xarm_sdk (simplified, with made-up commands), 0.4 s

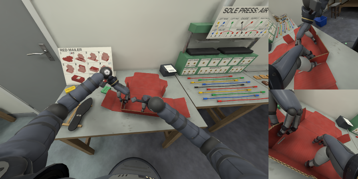R 481 -14 18, 2 21 -98, 100 -1 2, 85, tips 17 0 125, 21 91 127, 5 107 124, -13 101 121, -28 98 105. L 476 114 52, -28 0 -96, 2 100 -1, 0, tips 15 -39 124, 22 -51 125, 4 -52 125, -13 -52 123, -27 -49 109. Base. Head 6 46. Camera 126 8 544, 70 7 -72, 10 -99 0
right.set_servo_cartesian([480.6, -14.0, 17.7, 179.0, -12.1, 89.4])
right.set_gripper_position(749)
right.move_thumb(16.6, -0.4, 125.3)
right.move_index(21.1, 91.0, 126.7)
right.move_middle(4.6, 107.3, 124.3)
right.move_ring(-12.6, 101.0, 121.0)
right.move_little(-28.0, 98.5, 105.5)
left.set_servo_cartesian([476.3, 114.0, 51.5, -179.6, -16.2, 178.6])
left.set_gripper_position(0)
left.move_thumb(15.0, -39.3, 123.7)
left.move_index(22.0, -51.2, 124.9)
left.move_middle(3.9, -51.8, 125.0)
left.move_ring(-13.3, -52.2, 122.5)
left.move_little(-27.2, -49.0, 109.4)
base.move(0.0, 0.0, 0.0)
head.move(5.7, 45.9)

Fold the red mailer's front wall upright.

right.set_servo_cartesian([480.2, -14.3, 4.4, 180.3, -12.0, 89.4])
right.set_gripper_position(621)
right.move_thumb(15.6, 1.0, 125.5)
right.move_index(20.9, 95.0, 125.7)
right.move_middle(3.6, 99.3, 125.3)
right.move_ring(-12.9, 99.7, 121.4)
right.move_little(-28.3, 100.0, 105.1)
left.set_servo_cartesian([482.5, 113.8, 30.7, -179.8, -19.8, 178.9])
left.move_thumb(18.5, -64.6, 112.2)
left.move_index(19.5, -38.1, 118.4)
left.move_middle(4.9, -44.3, 121.7)
left.move_ring(-12.0, -46.5, 119.7)
left.move_little(-27.1, -48.9, 109.4)
